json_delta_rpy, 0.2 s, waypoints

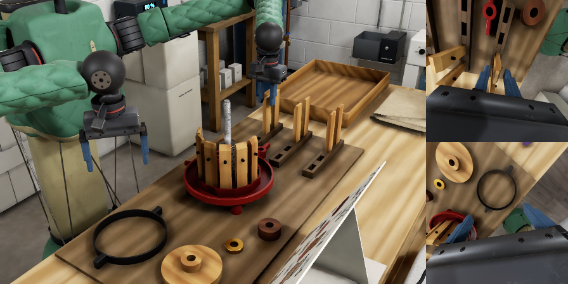R 768 -324 1095, 0 0 -100, -59 -81 0, 110. L 716 293 1011, -1 0 -100, -99 -12 1, 30. Camera 1528 -812 1629, -60 63 -49, 73 68 -3

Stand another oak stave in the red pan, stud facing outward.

{"right": {"position": {"x": -0.2, "y": 0.1, "z": 0.2}}, "left": {"position": {"x": 0.1, "y": -0.1, "z": -10.2}, "rotation": {"roll": -0.2, "pitch": -0.4, "yaw": 0.0}, "grip": 0.00}}
